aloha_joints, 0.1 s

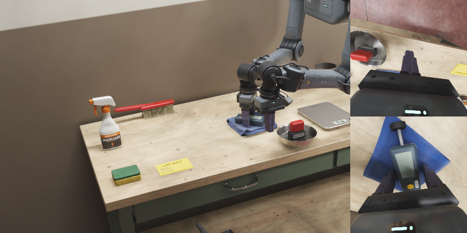R joints 6 -5 -41 88 11 -96 66, 384 26 37, 0 1 -100, 59 81 0, 74. L joints -2 -8 15 114 -21 -112 -76, 396 283 123, -1 0 -100, 99 17 0, 0. Torso joints 629. Camera 920 1591 843, -13 -90 -42, -98 18 -8
[-0.030, -0.141, 0.260, 1.992, -0.364, -1.954, -1.328, 0.00, 0.112, -0.079, -0.708, 1.536, 0.195, -1.674, 1.146, 0.78, 0.629]

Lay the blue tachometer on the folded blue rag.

[-0.030, -0.141, 0.260, 1.992, -0.364, -1.954, -1.327, 0.00, 0.114, -0.078, -0.710, 1.545, 0.196, -1.684, 1.147, 0.78, 0.629]
